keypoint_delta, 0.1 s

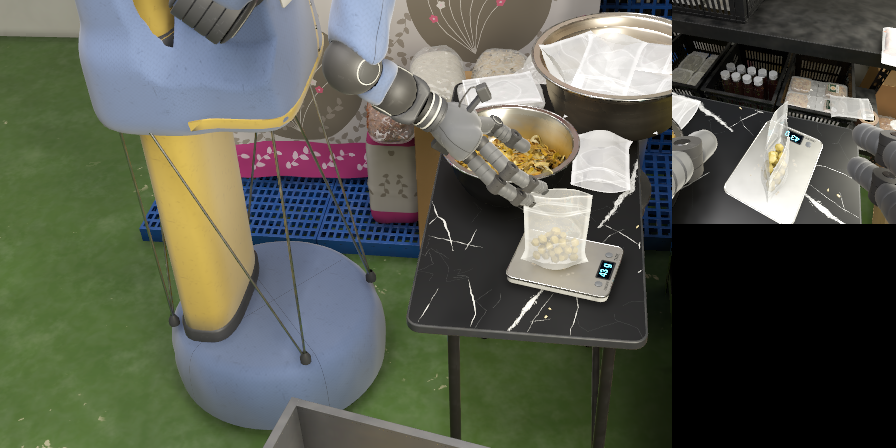R 222 990 1367, 79 61 -1, -2 0 -100, 112, tips 0 -68 177, 15 66 178, -15 66 178. Camera 1962, -5 62 78, 100 9 0

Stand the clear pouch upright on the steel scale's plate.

R494491500500499505500500496t500500500i500500500m500500500
